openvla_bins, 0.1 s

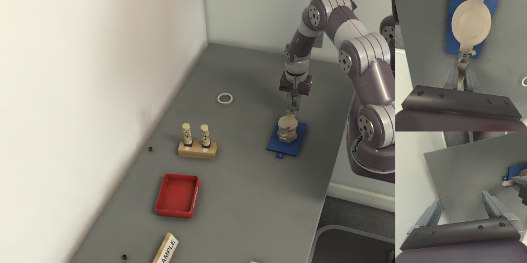R 422 -328 1663, 9 69 71, -37 69 -62, 94. L 325 -89 1640, 9 69 72, -93 -20 32, 18. Base. Camera 1215, -9 -69 -72

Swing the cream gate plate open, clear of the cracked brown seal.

128 128 128 128 128 128 255 120 127 130 127 117 117 41 128 128 128
